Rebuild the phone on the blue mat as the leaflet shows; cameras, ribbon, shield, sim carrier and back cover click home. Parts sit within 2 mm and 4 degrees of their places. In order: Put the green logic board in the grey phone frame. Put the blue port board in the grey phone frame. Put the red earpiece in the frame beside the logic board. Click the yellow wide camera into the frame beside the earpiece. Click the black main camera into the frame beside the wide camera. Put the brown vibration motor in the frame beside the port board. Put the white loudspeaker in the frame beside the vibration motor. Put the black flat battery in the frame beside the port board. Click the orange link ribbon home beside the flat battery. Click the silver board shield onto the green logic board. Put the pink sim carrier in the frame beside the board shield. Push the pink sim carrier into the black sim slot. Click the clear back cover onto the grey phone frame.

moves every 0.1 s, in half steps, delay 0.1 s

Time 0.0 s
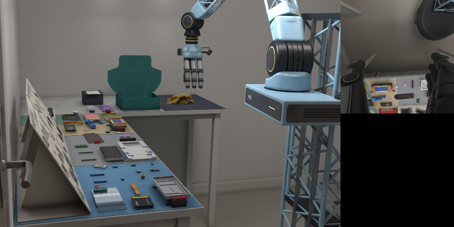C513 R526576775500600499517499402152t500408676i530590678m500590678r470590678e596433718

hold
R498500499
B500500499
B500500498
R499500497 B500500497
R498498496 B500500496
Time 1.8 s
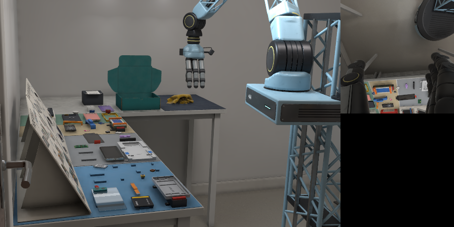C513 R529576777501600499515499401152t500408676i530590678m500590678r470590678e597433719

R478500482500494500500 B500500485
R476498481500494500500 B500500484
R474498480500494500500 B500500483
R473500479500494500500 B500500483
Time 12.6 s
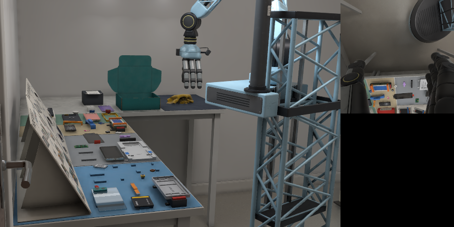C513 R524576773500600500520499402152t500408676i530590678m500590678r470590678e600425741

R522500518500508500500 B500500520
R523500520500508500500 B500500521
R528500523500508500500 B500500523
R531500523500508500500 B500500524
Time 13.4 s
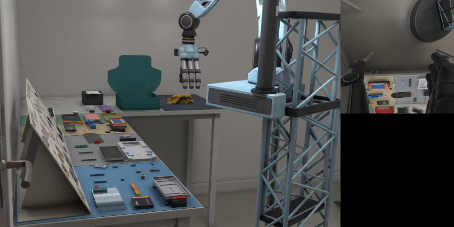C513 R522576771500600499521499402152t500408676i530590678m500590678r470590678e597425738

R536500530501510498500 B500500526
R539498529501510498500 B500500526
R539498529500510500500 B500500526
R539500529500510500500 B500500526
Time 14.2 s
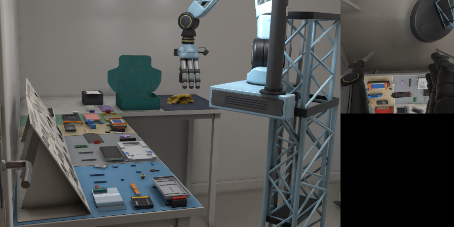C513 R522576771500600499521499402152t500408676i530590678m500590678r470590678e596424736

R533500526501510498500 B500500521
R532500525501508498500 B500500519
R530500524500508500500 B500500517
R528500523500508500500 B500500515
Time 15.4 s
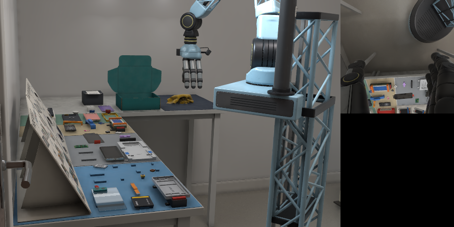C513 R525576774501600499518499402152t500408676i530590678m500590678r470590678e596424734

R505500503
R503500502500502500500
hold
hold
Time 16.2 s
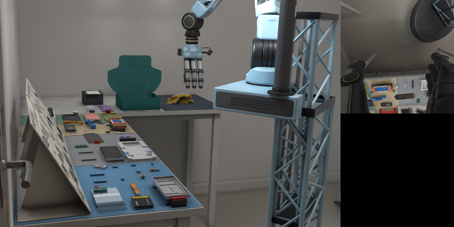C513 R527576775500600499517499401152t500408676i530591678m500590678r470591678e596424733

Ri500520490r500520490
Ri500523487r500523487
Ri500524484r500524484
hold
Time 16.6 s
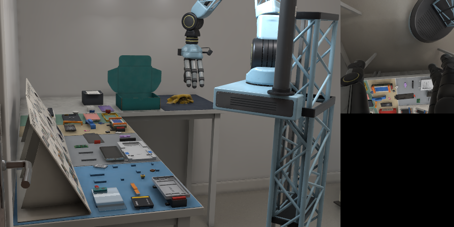C513 R527576775500600499517499401152t500407676i530615665m500590678r470615665e596424733

Ri500509492r500509492
hold
Ri500502498r500502498
R495502497t500503500m500497500
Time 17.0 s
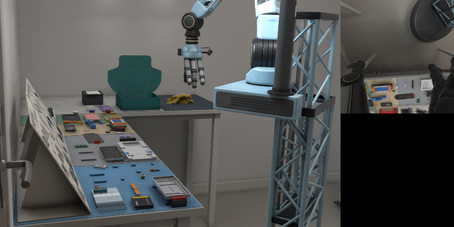C513 R527576775500600499517499401152t500407676i530624657m500590678r470624657e596424733

R485508489500496500500t500507500m500494500
R473516482500492500500t500509500m500491500
R464524474500490500500t500510500m500490500
R455530469500486500500t500510499m500490499
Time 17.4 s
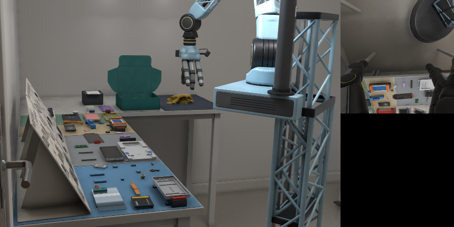C513 R521579771500600499522499402136t500418676i530625656m500578679r470625656e593425736

R445534463500482500500t500508499m500490499
R438536459500478500500t500507500m500490500
R435536457500476500500t500506500m500490500
R436534458500476500500t500507500m500489500
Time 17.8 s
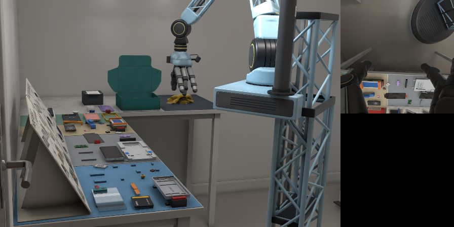C513 R509587763501600499537499407115t500427676i530625657m500565678r470625657e584430743

R439534458502474501500t500507500m500489500
R441532459501472503500t500508500m500489500
R441532459499472502500t500508500m500489500
R440530460500472500500t500509500m500488500
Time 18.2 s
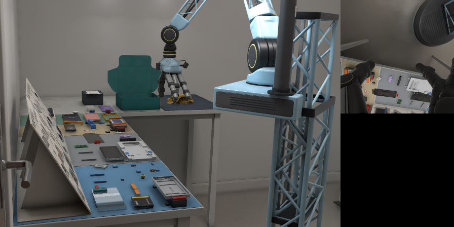C513 R497593755501600499554499416093t500435676i530625657m500552678r470625657e573435749

R440530460500470500500t500509499m500488500
R441528459502470501500t500509499m500488500
R442528460501470503500t500509500m500488500
R441528461499470502500t500509500m500489500
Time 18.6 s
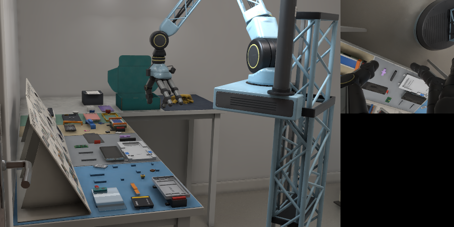C513 R486598748501600500568500427072t500444676i530625657m500539678r470625657e562441753

R441528461500468500500t500510500m500489500
R441526461500468500500t500511500m500488500
R440524460502468501500t500512500m500494500
R442524460501470503500t500512500m500495500
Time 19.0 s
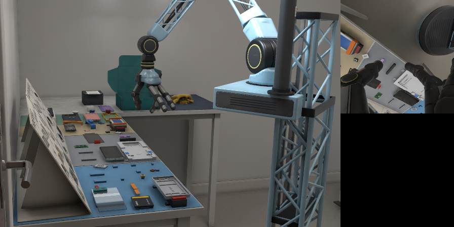C513 R473604739501600500584499446045t500458676i530625657m500526678r470625657e551449756

R442524460499468502500t500512500m500496500
R442524460500468500500t500512500
R440522460500468500500t500512500e448544509
R438522459502470501500t500507498i500498502m500488496r500498502e449542505
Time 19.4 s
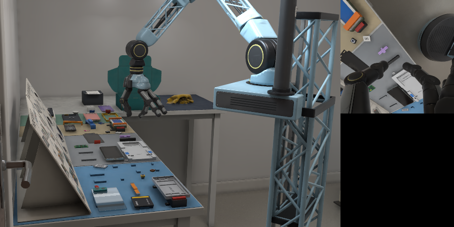C513 R463609732501600500593499464030t500469676i530625657m500523678r470625657e540457757

R440520460501470503500t500501500i500500501m500499500r500500501
R440520460501468503500t500501500m500502501
R439518458499468502500t500504499i500499501m500497499r500499501
R437518457500470500500t500515495i500496504m500479491r500496504
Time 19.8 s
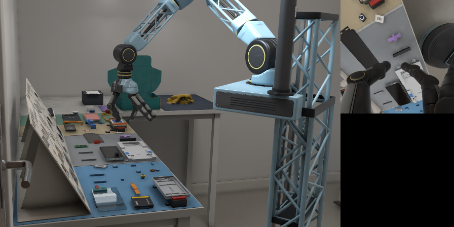C513 R451613724500600500599500485023t500473675i530624658m500520677r470624658e530466758

R438516459500472500500t500501501i500501499m500503501r500501499
R436516458501472503500t500498502
R437512457501472503500m500514505
R436510456501472503500t500498501
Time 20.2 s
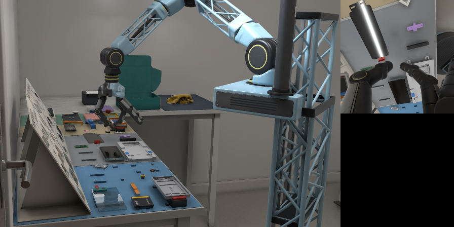C513 R437616714500600500600500508022t500475676i530625657m500522678r470625657e519474755

R434508455500474500500
R431508455500474500500
R432510454500476500500e449546477
R436516456501478503500e451546476
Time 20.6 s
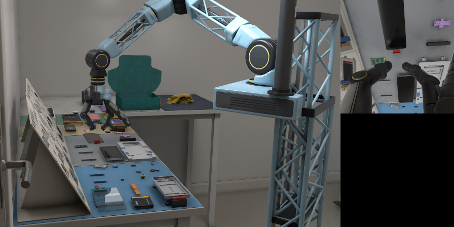C513 R425618706501600500597499523023t500475676i530625657m500522678r470625657e509483751

R443522462501482503500e456544477
R455528469501486503500
R467530476499488502500
R479530485499492502500
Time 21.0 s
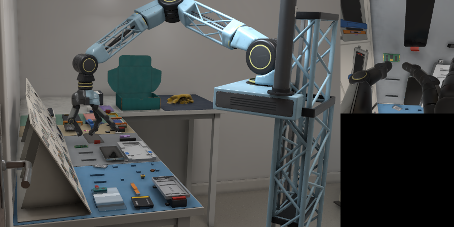C513 R415623700500600500594500534023t500475676i530625657m500522678r470625657e501491746

R488526493500494500500
R494516499
R500508500
R502502501501500503500
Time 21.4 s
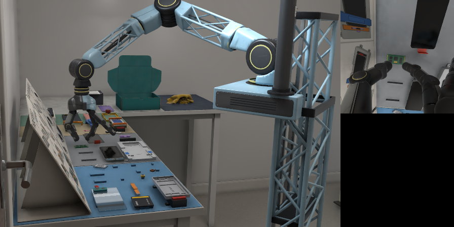C513 R413627699501600500593499537023t500475676i530625657m500522678r470625657e499494745

hold
hold
R500490500500504500500
R500482500500508500500
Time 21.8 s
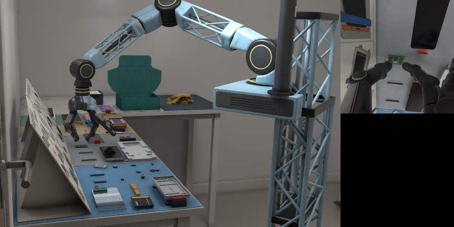C513 R413626699500600500594500535023t500475676i530625657m500522678r470625657e499494745

R497480501500508500500
R496488502498506499500
R496494502
R499498502500502500500
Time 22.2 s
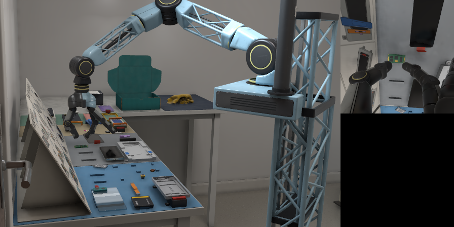C513 R413624699500600500595500532023t500475676i530625657m500522678r470625657e500492745

hold
hold
hold
R502504501
R502510501500502500500
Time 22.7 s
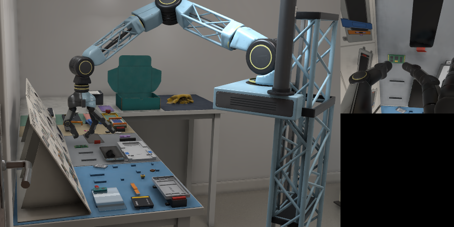C513 R413624699500600500595500531023t500475676i530625657m500522678r470625657e500492745

R502512501
R500512500
R501512498
R501512498
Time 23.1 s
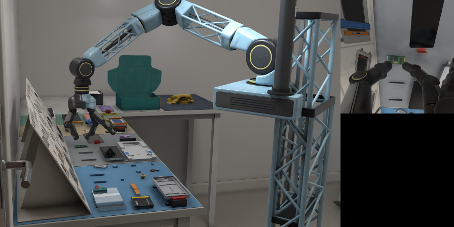C513 R413626699500600500595500531023t500475676i530625657m500522678r470625657e499493745

R500512500
R500512500
R500514500
R500512500
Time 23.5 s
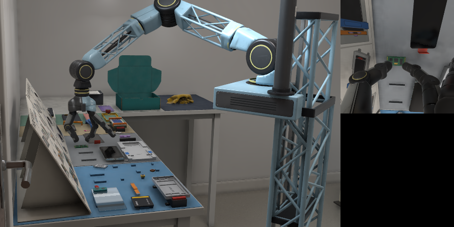C513 R413628699500600500595500531023t500475676i530625657m500522678r470625657e498495745

R501512503
R501512503
R500512500
R500510500
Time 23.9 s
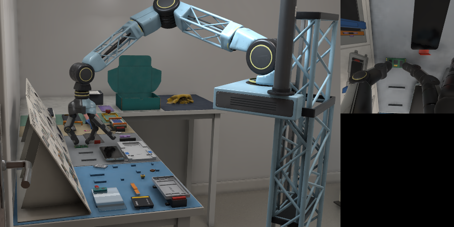C513 R413631699500600500595500531023t500475676i530625657m500522678r470625657e498496745

R500510500
R500512500
R500500500
hold
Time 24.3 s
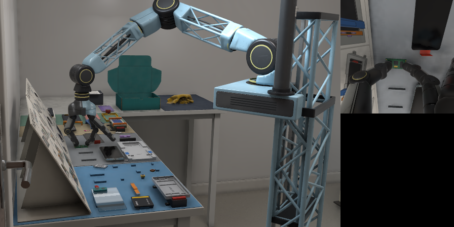C513 R413632699500600500595500531023t500476676i530625657m500523678r470625657e497497744

hold
hold
Rt500499500
hold
Rt500503500m500497500
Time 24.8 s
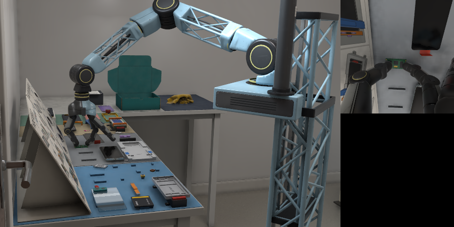C513 R413632699500600500595500531023t500475676i530625657m500522678r470625657e497496744

Rt500504500m500495500
Rt500505500
Rt500499500m500495500
Rt500502499m500497499
Rt500505498i500497502m500492497r500497502
Rt500509497i500493506m500487495r500493506
Rt500511497i500493506m500484494r500493506
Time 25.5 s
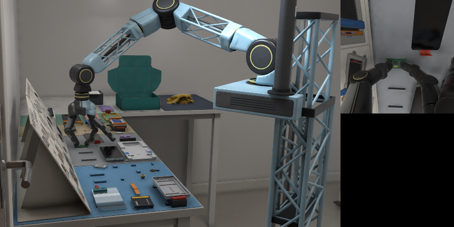C513 R413632699500600500595500531019t500477676i530622659m500520678r470622659e497496744

R500498500i500492506r500492506
R500492500i500492506r500492506
R500484500i500492506r500492506
R500474500i500492505r500492505
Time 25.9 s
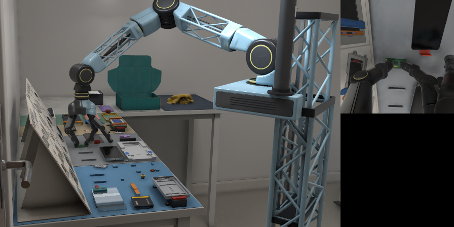C513 R413630699500600500595500531019t500477676i530611668m500520678r470611668e498495744

R500470500i500492505r500492505
R502470501i500492505r500492505
R502476501i500492505r500492505
hold
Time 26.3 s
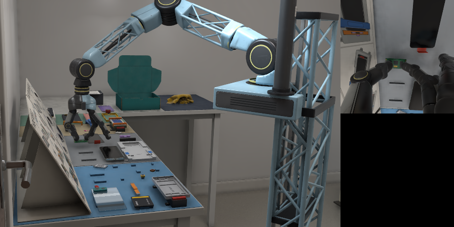C513 R413625699500600500595500530019t500477676i530602673m500520678r470603673e499492745

hold
hold
hold
R507480492
